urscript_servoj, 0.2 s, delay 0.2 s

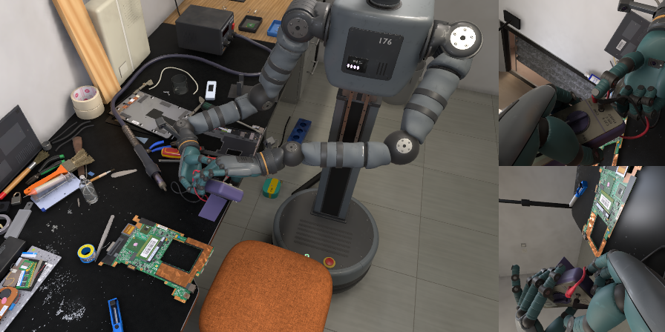R joints 1 17 46 70 97 -86 32, 408 -325 110, 37 87 31, 82 -16 -55, 40, tips 15 9 124, 15 84 126, 6 43 74, -10 40 66, -21 39 60. L joints 50 -10 -88 68 -28 -24 62, 447 -299 117, 56 -44 -70, -19 76 -63, 56, tips 19 -9 126, 23 -87 128, 3 -73 130, -13 -74 121, -38 -123 85. Torso joints 711. Camera 1020 -11 907, -64 -21 -74, -32 95 1
servoj([0.0207, 0.2954, 0.8082, 1.2173, 1.6864, -1.4970, 0.5555]) # right
rq_move(150) # right
set_thumb([0.015, 0.009, 0.124]) # right
set_index([0.015, 0.084, 0.126]) # right
set_middle([0.006, 0.043, 0.074]) # right
set_ring([-0.010, 0.040, 0.066]) # right
set_little([-0.021, 0.039, 0.060]) # right
servoj([0.8806, -0.1710, -1.5293, 1.1812, -0.4911, -0.4162, 1.0754]) # left
rq_move(106) # left
set_thumb([0.019, -0.009, 0.126]) # left
set_index([0.023, -0.087, 0.128]) # left
set_middle([0.003, -0.073, 0.130]) # left
set_ring([-0.013, -0.074, 0.121]) # left
set_little([-0.038, -0.123, 0.085]) # left
set_torso([0.711])

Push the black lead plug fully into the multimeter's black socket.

servoj([0.0636, 0.3307, 0.7954, 1.1147, 1.7066, -1.5403, 0.5040]) # right
rq_move(152) # right
set_index([0.015, 0.085, 0.126]) # right
servoj([0.8821, -0.1698, -1.5306, 1.1847, -0.4880, -0.4182, 1.0742]) # left
rq_move(145) # left
set_thumb([0.020, -0.033, 0.124]) # left
set_index([0.023, -0.076, 0.129]) # left
set_middle([0.004, -0.064, 0.128]) # left
set_little([-0.038, -0.123, 0.084]) # left
